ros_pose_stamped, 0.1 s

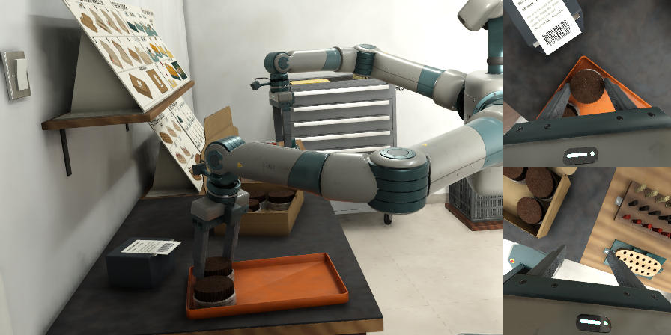R 677 -282 169, -1 0 -100, 42 -91 0, 100. L 708 464 43, 24 -13 -96, -46 -89 0, 79. Base. Camera 333 1547 519, 24 -94 -23, -97 -23 -8
right_pose: {position: {x: 0.6766, y: -0.2817, z: 0.1686}, orientation: {x: -0.976, y: -0.218, z: 0.003, w: 0.001}}
right_gripper: {position: 0.0997}
left_pose: {position: {x: 0.7082, y: 0.4642, z: 0.0434}, orientation: {x: 0.962, y: -0.236, z: 0.135, w: 0.034}}
left_gripper: {position: 0.0793}
base: {forward: 0.0000, left: 0.0000, turn_left: 0.000}

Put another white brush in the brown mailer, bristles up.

right_pose: {position: {x: 0.6767, y: -0.2816, z: 0.1685}, orientation: {x: -0.976, y: -0.218, z: 0.004, w: 0.001}}
left_pose: {position: {x: 0.7085, y: 0.4641, z: 0.0459}, orientation: {x: 0.962, y: -0.237, z: 0.135, w: 0.033}}
left_gripper: {position: 0.0692}
